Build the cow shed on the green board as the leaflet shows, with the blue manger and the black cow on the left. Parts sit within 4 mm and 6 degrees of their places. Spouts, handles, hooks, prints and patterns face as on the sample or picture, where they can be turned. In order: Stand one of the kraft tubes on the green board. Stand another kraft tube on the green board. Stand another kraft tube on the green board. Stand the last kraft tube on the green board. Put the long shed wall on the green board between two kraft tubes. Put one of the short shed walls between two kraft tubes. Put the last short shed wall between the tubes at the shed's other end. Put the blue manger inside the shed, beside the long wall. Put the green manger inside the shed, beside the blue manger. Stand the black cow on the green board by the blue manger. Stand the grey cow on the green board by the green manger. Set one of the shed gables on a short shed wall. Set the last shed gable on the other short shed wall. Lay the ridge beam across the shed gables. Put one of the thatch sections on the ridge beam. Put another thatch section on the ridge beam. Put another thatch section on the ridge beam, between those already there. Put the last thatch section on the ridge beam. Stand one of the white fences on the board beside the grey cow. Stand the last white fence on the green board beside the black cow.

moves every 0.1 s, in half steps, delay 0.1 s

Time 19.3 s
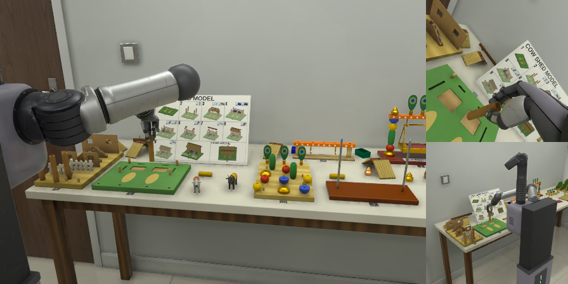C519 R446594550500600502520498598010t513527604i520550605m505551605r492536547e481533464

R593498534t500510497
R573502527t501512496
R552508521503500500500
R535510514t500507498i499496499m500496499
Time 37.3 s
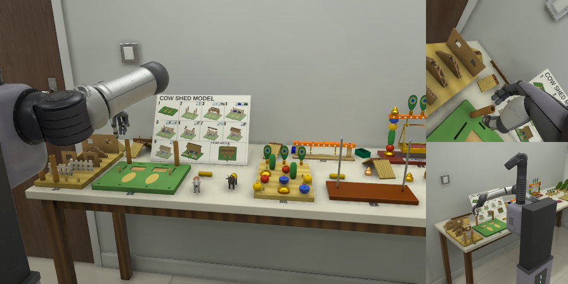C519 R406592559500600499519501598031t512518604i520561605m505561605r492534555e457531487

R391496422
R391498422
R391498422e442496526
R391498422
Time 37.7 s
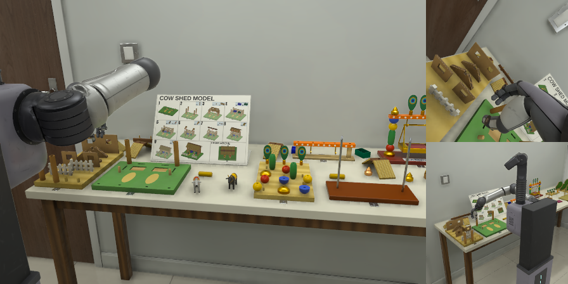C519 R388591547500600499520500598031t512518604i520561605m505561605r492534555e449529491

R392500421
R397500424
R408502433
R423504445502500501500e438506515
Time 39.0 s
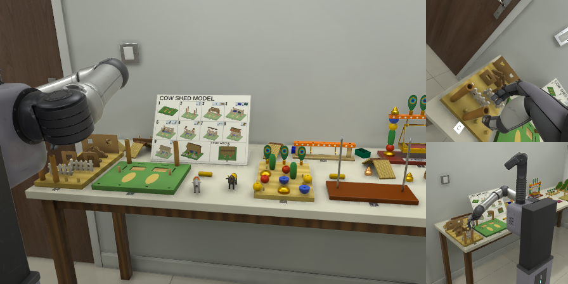C519 R360594527500600500520500598031t512518604i520561605m505561605r492534555e429530497

R501520498
R503540500
R501552498
R500546500
R498530499
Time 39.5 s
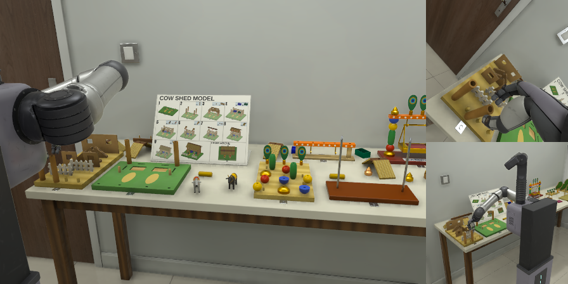C519 R360600527500600500520500598031t512518604i520561605m505561605r492534555e428533497

hold
hold
Rt500504500i500497500m500496500
R501500498i500491500
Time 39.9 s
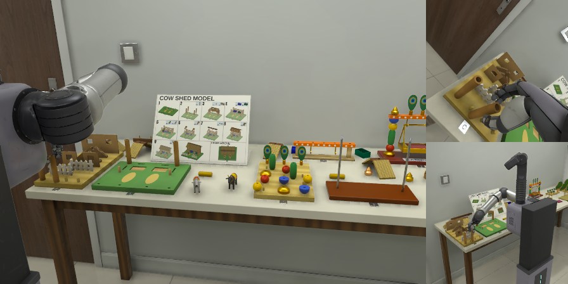C519 R360603527500600500520500598031t512518604i520561605m505561605r492534555e428534497

Rt500504500i500496500m500496500
Rt500504500i500496500m500495500
Ri500497500
Rt500504500m500495500
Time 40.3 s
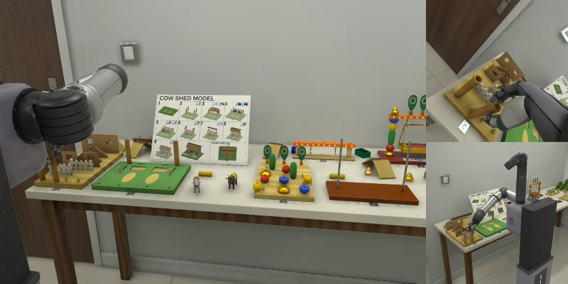C519 R361603527500600500520500598020t513523604i520555605m505556605r492534555e428534497

Rt500499500i500501500m500500501
Rt500504499i500498499m500498499r500500499
Rt501510497i499495499m500495498r500500497
Rt502516495i499492498m500492497
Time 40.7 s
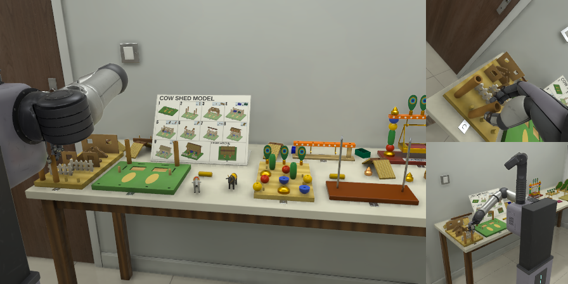C519 R361603527500600500520500598015t513525604i520553605m505553605r492534555e428534497

Rt501513496
Ri499493498r500500498
Rt500507498i499495498m499497498r500500498
Rm499497499r500500498
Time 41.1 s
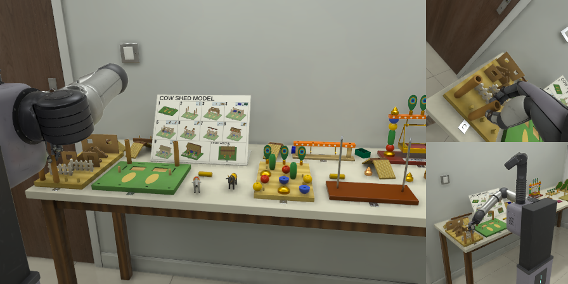C519 R361603527500600500520500598011t513528604i520552605m506551605r492534552e428534497

Rr500500498
Rt501508498i500495499m500497499r500500498
hold
R498490499r500501498e503502500
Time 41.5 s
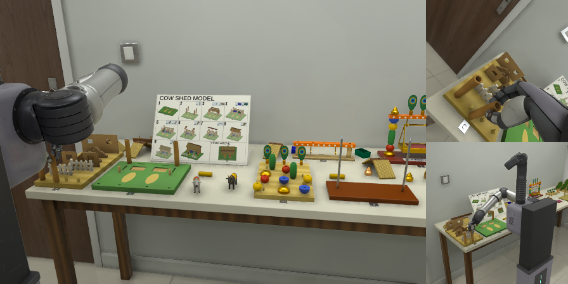C519 R361603527500600500520500598011t512527604i520552605m505551605r492534549e428534497

R498474499e504492498
R507458501e514482495
R524450501e529474492
R556454503t501509498i499494499m500496499r500501499e557472486
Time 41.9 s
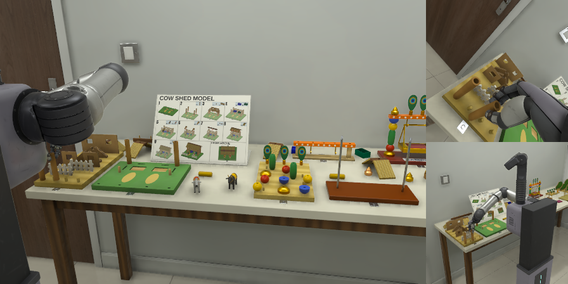C519 R361598527500600500520500598011t513527604i520552605m505551605r492535548e430531497

R592468506e590476476
R619482509501500498500e613484466
R637492510e623490454
R641496511t501511496i499493497m500495498e623496444
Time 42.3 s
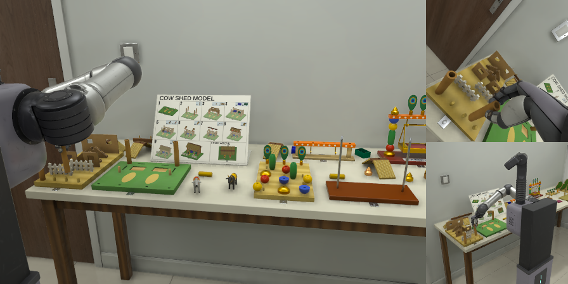C519 R376593528500600501520499598011t513527604i520551606m505551605r492536547e447528492

R641498508t501513496i498492497m500494498
R641500508t501514495i498492497m500494497
R641500508501500498500
R641500511t502514495
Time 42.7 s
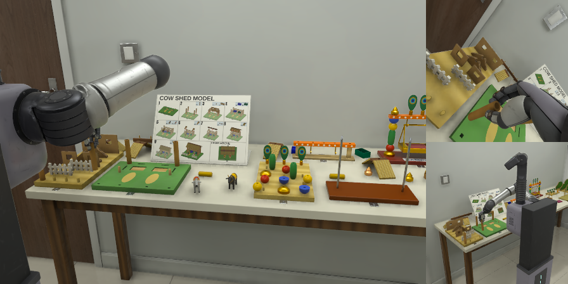C519 R400593530500600501520499598010t512528604i520551605m505550605r492536547e466527480

R639498510e589512405
R639498510501500498500e583520400
R639498510
R641498511
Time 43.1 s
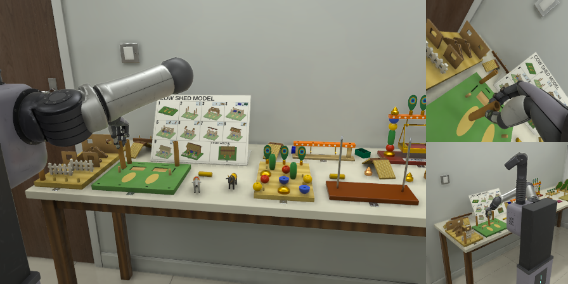C519 R424593532501600501520498598010t513528604i520551605m505550605r492536547e480530463

R639500510503500500500
R629502510
R613502507
R589506506
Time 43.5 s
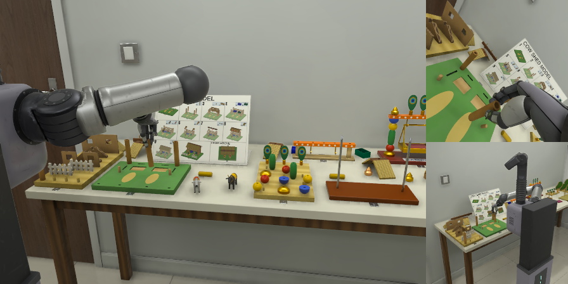C519 R447593534500600503520497598010t513528604i520551605m505550605r492536547e487533449

R566512506
R542512505t501511496m500496498
R522508502t501509498i499493498m500497499
hold
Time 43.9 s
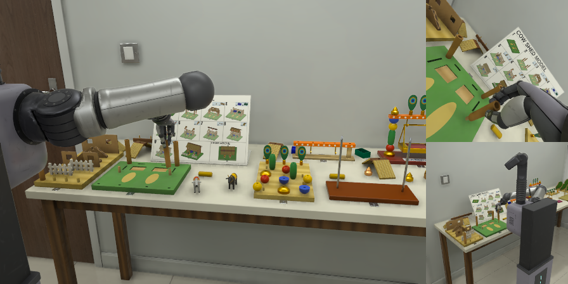C519 R458595535500600503520497598011t513527604i519551605m505550605r492536547e489535446

hold
Rt501510497i499494498
hold
hold
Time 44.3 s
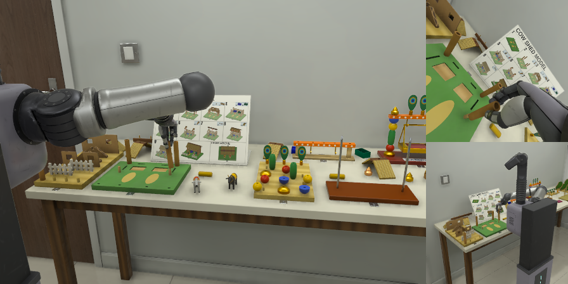C519 R459596535501600503520497598011t513527604i520551605m505551605r492536547e489535445

hold
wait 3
R500500500502500504500
R500502500501500508500
R500502500501500511500
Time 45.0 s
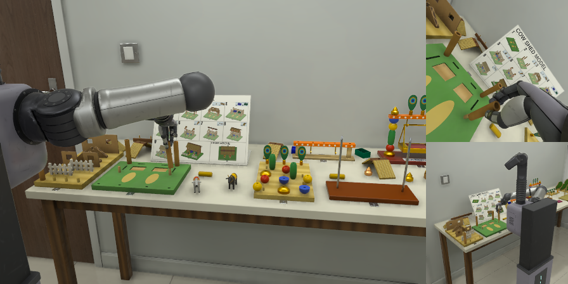C519 R459596535500600503520497598011t513527604i520551605m505551605r492536547e489535445

R500502500500500510500
hold
R500500500500500503500
R498500499
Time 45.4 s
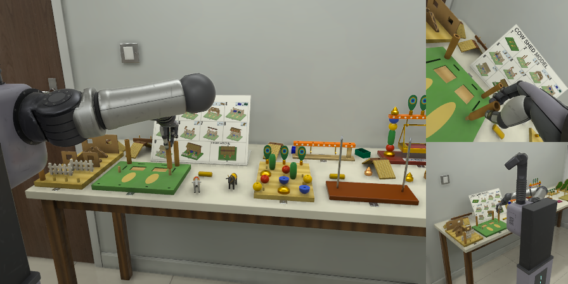C519 R459596535494600503520498598011t513527604i520551605m505551605r492536547e489535444

hold
hold
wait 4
R497502500
R497506500
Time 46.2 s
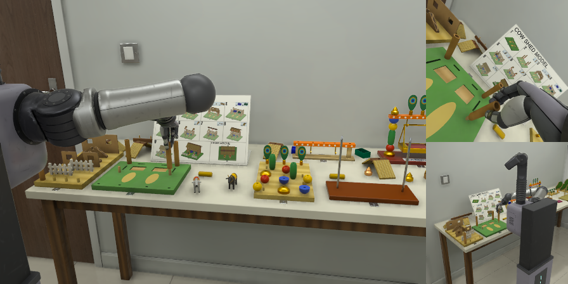C519 R459596535494600504520498598011t513527604i520551605m505551605r492536547e489535444

R497510500
R497510500
hold
hold
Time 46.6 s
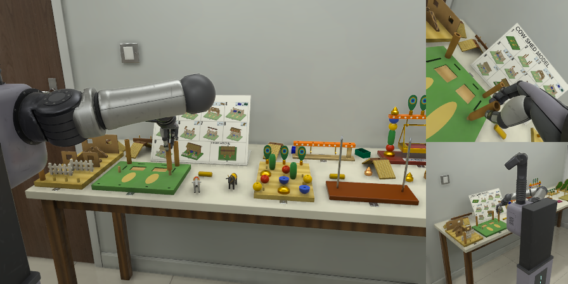C519 R459598535494600503520498598011t513527604i520551605m505551605r492536547e489536445

R498500499
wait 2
R498510499t501513496i499491497m500496499
R497520500
R497526500502500501500t502514495i499490496m500494498
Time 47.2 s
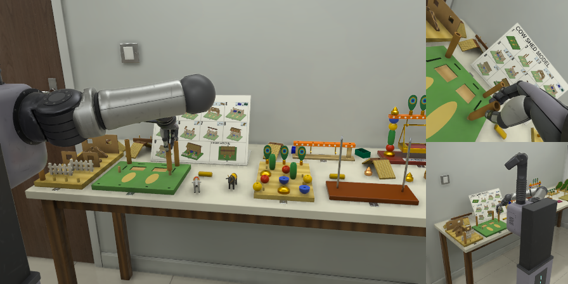C519 R459599535494600504520498598011t512527604i520551605m505551605r492536547e489536445

R498526499t502515495
R498524499t502517494i498489496m499493497
R498520499t503519493i497489496m499492497
Rt503520493i497488496
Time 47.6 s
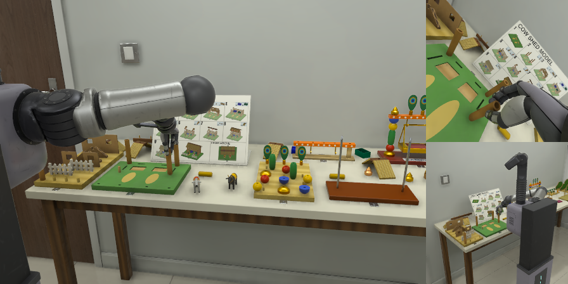C519 R459603535494600504520497598010t512528604i521550605m505550605r492536547e489537445

Rt503520492
R498506499i498488495
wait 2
Rt502510497i499494498m500496498
Rt500500501i500500501m500499500
Rt500498500i500502500m500502500
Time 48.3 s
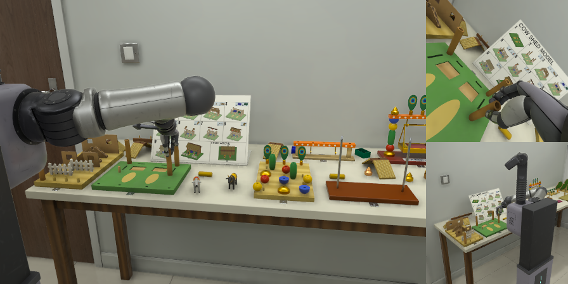C519 R459603535494600505520497598011t512527604i521551605m505550605r492536547e489537445

Rt500498500i499503500m500503500
Rt500497499i499504499m500504500
Rt500493500i500508500m500508500r500499502
Rt501492500i500508500m500508500r500499504
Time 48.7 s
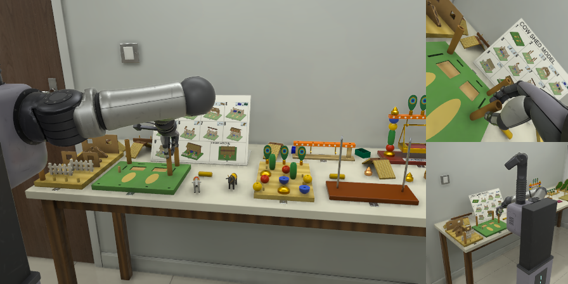C519 R459604535494600504520497598020t512523604i520556605m505555605r492536547e489537445

Rt501494500r500499504
Ri500502500r500499505
Rt500499500r500499504
Rr500499504
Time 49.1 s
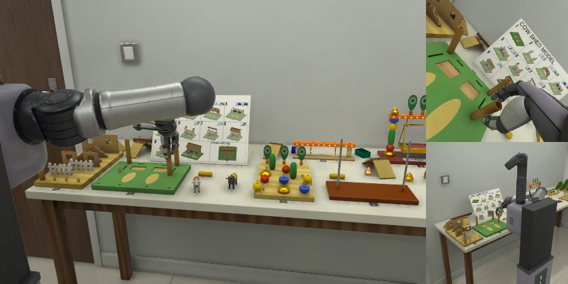C519 R459604535494600504520497598031t513517604i520561605m505561605r492534553e489537445

hold
hold
R498478499
R496456499e502498491
R486436499
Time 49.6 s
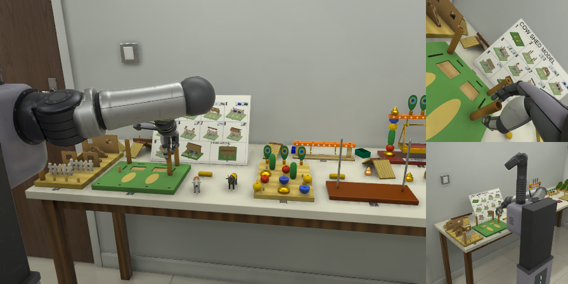C519 R459603535494600504520497598031t513517604i520561605m505561605r492534555e489537445

R467430500
R433444498498500499500
R397464498
R376484497498500496500
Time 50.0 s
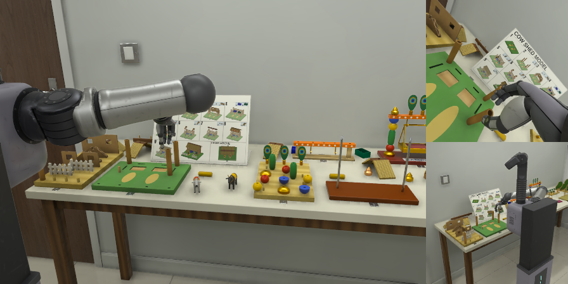C519 R452593534494600504520497598031t513517604i520561605m505561605r492534555e488534447

R367494498
R366498497
R364500495498500499500
R364498495498500499500e436484595
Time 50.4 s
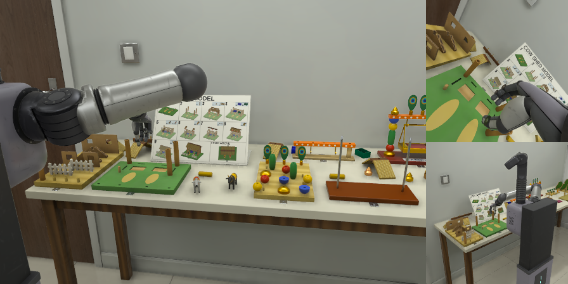C519 R431591534496600503520498598031t513517604i520561605m505561605r492534555e481529462

R364500495e426484595
R364500495498500499500e417490593
R364500495498500499500e410490589
R364498495500500497500e401494585
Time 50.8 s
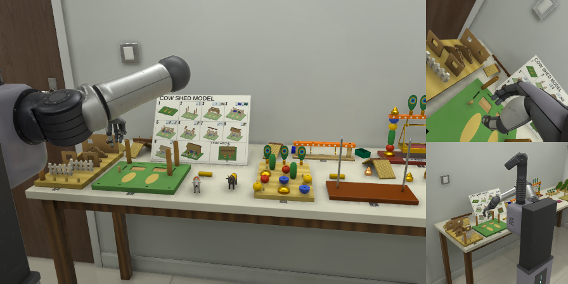C519 R408591534496600502520499598031t513517604i520561605m505561605r492534555e468527478

R364498495500500497500e393496579
R364500495e387496569
R364498495498500499500e382500560
R364500495498500499500e378506552
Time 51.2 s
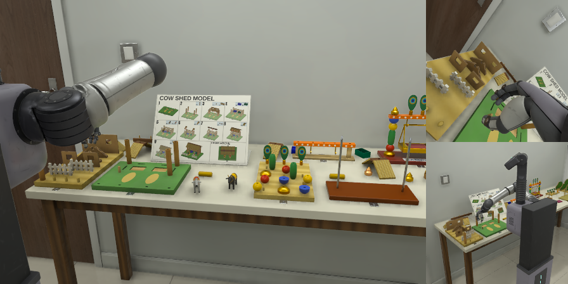C519 R386591533498600502520499598031t513517604i520561605m505561605r492534555e450526490

R364500495498500499500e376510542
R365500494498500499500e376512532
R370500495e379514522
R387502495498498499500e393514513
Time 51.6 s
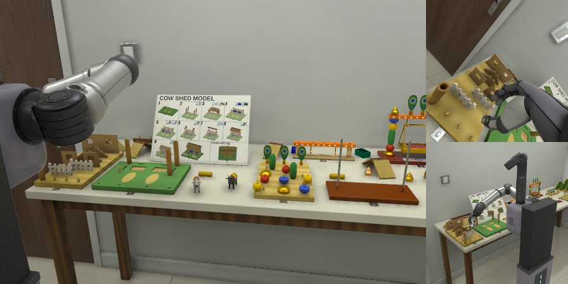C519 R364592533499600500521500598031t513517604i520561605m505561605r492534555e429528496

R407504496e411516507
R430510496
R448514498501500498500
R470512499
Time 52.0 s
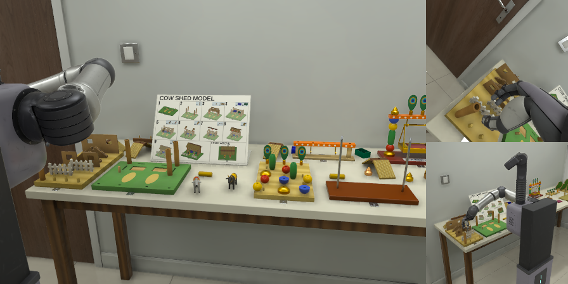C519 R348593532500600500520500598031t513517604i520561605m505561605r492534555e416530497

R486506499
hold
hold
hold
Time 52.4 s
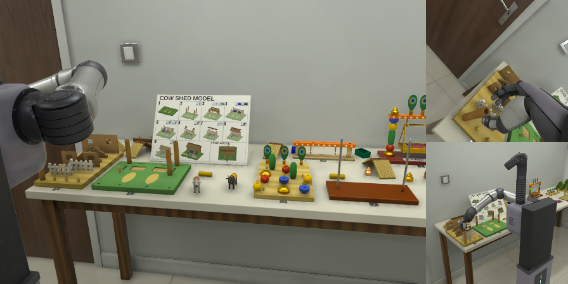C519 R346594532500600500520500598031t513517604i520561605m505561605r492534555e414531497

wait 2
R501518498499500502500
R502538497
R502550497
R502544497
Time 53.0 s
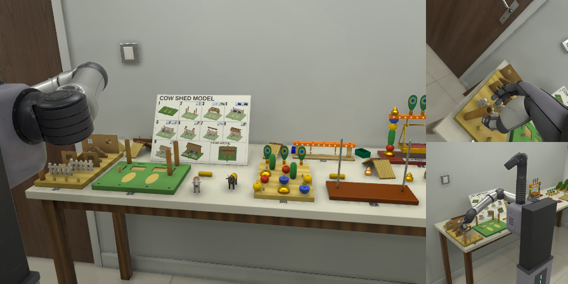C519 R346599532500600500520501598031t513517604i520561605m505561605r492534555e414533497

R501528498
hold
hold
Rt500504500i500496500m500496500
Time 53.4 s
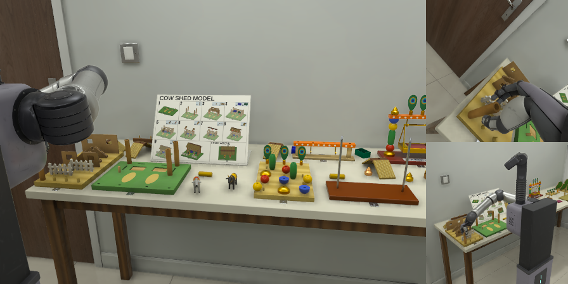C519 R346602532500600500520500598031t513517604i520561605m505561605r492534555e413534497

Rt500505500i500495500m500495500
Ri500495500
Rt500504500i500495500m500495500
Rt500503500i500495500m500495500
